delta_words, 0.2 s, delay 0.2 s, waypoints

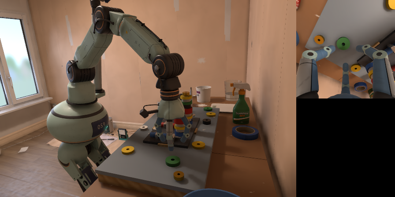R 57 308 595, 0 100 1, 22 -1 97, 61, tips 0 -38 147, 34 19 147, -33 19 147. Base. Camera 1196, -2 25 97, 100 8 0

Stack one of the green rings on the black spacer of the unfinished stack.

R left 4 down 25 near 9 tipaway 0 open 1t500499500i500500500m500501500 B500500500
